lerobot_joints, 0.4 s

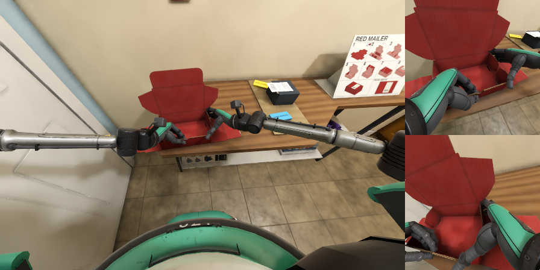R joints 58 56 -83 104 59 -13 76, 491 -55 872, -6 82 -57, 100 1 -9, 96, tips 23 -35 108, 21 129 107, 4 127 112, -13 123 111, -29 119 90. L joints 95 53 -125 123 16 -31 132, 422 38 873, -5 -63 -78, -100 -2 8, 0, tips 15 -37 124, 20 -49 124, 4 -52 125, -13 -51 122, -28 -49 108. Torso joints 283. Base. Head -6 49. Camera 111 -8 1328, 58 -6 -81, -10 -100 1
{"right_j1.pos": 57.5, "right_j2.pos": 56.2, "right_j3.pos": -82.9, "right_j4.pos": 104.4, "right_j5.pos": 59.3, "right_j6.pos": -12.9, "right_j7.pos": 75.8, "right_grip.pos": 100, "right_thumb_x.pos": 23.3, "right_thumb_y.pos": -35.1, "right_thumb_z.pos": 108.1, "right_index_x.pos": 20.7, "right_index_y.pos": 129.1, "right_index_z.pos": 107.4, "right_middle_x.pos": 4.2, "right_middle_y.pos": 126.8, "right_middle_z.pos": 111.6, "right_ring_x.pos": -12.9, "right_ring_y.pos": 123.3, "right_ring_z.pos": 111.0, "right_little_x.pos": -28.8, "right_little_y.pos": 119.1, "right_little_z.pos": 90.3, "left_j1.pos": 95.2, "left_j2.pos": 52.6, "left_j3.pos": -124.5, "left_j4.pos": 123.4, "left_j5.pos": 15.7, "left_j6.pos": -31.4, "left_j7.pos": 131.8, "left_grip.pos": 0, "left_thumb_x.pos": 15.2, "left_thumb_y.pos": -37.0, "left_thumb_z.pos": 123.9, "left_index_x.pos": 20.5, "left_index_y.pos": -48.7, "left_index_z.pos": 124.2, "left_middle_x.pos": 4.4, "left_middle_y.pos": -51.7, "left_middle_z.pos": 124.9, "left_ring_x.pos": -12.9, "left_ring_y.pos": -51.2, "left_ring_z.pos": 122.3, "left_little_x.pos": -28.1, "left_little_y.pos": -48.8, "left_little_z.pos": 108.4, "t1.pos": 283.1, "forward.pos": 0.0, "left.pos": 0.0, "turn_left.pos": 0.0, "pan.pos": -5.6, "tilt.pos": 49.3}

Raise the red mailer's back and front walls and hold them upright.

{"right_j1.pos": 54.7, "right_j2.pos": 55.6, "right_j3.pos": -81.0, "right_j4.pos": 104.1, "right_j5.pos": 55.3, "right_j6.pos": -12.5, "right_j7.pos": 77.5, "right_grip.pos": 100, "right_thumb_x.pos": 15.2, "right_thumb_y.pos": -25.8, "right_thumb_z.pos": 113.8, "right_index_x.pos": 20.8, "right_index_y.pos": 122.8, "right_index_z.pos": 111.6, "right_middle_x.pos": 4.2, "right_middle_y.pos": 124.1, "right_middle_z.pos": 112.5, "right_ring_x.pos": -12.0, "right_ring_y.pos": 121.6, "right_ring_z.pos": 111.8, "right_little_x.pos": -28.8, "right_little_y.pos": 118.1, "right_little_z.pos": 91.3, "left_j1.pos": 94.9, "left_j2.pos": 52.2, "left_j3.pos": -124.4, "left_j4.pos": 123.0, "left_j5.pos": 15.7, "left_j6.pos": -31.7, "left_j7.pos": 132.1, "left_grip.pos": 0, "left_thumb_x.pos": 16.9, "left_thumb_y.pos": -65.5, "left_thumb_z.pos": 110.8, "left_index_x.pos": 19.2, "left_index_y.pos": -31.0, "left_index_z.pos": 114.5, "left_middle_x.pos": 4.5, "left_middle_y.pos": -49.9, "left_middle_z.pos": 123.7, "left_ring_x.pos": -12.4, "left_ring_y.pos": -48.5, "left_ring_z.pos": 121.3, "left_little_x.pos": -25.1, "left_little_y.pos": -45.8, "left_little_z.pos": 107.4, "t1.pos": 282.6, "forward.pos": 0.0, "left.pos": 0.0, "turn_left.pos": 0.0, "pan.pos": -5.6, "tilt.pos": 49.3}
